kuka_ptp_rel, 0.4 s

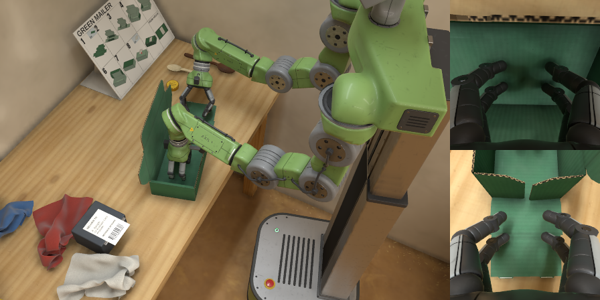R joints 20 3 44 50 88 -137 36, 519 -209 869, 1 60 -80, 100 4 4, 50, tips 18 -33 146, 18 33 146, -18 33 146, -18 -33 146. L joints -21 2 49 48 42 -121 -26, 519 26 837, 1 -1 -100, -1 100 -1, 53, tips 19 35 146, 18 -34 146, -18 -35 147, -18 35 146. Torso joints 739. Base. Camera 232 900 2113, 10 -61 -79, -98 -19 2

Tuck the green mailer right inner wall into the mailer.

R: PTP_REL {A1 6.32, A2 -2.85, A3 -6.70, A4 14.46, A5 -4.67, A6 9.05, A7 -34.46}
R: GRIP(34.7)
R: SET_thumb({thumb_x 0.0, thumb_y 3.4, thumb_z 0.1})
R: SET_index({index_x 0.0, index_y -4.0, index_z 0.1})
R: SET_middle({middle_x 0.0, middle_y -4.0, middle_z 0.1})
R: SET_ring({ring_x 0.0, ring_y 4.1, ring_z 0.1})
L: PTP_REL {A1 0.12, A2 1.47, A3 -2.30, A4 -0.97, A5 -1.32, A6 2.47, A7 -1.50}
L: GRIP(51.9)
L: SET_thumb({thumb_x 0.1, thumb_y 0.2, thumb_z 0.9})
L: SET_index({index_x 0.0, index_y -1.5, index_z 0.7})
